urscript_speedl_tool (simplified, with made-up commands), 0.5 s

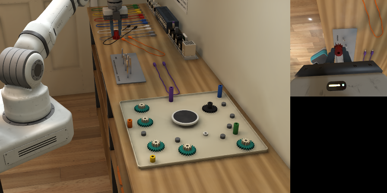R -144 693 1838, 0 100 1, 98 0 21, 24. Base. Camera 837, 0 49 87, 100 1 0

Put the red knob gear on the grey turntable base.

speedl(in_tool([-0.014, 0.023, -0.001, 0.00, 0.00, 0.03]), a=5)
rq_move(221)
set_base([0.001, -0.001, 0.009])
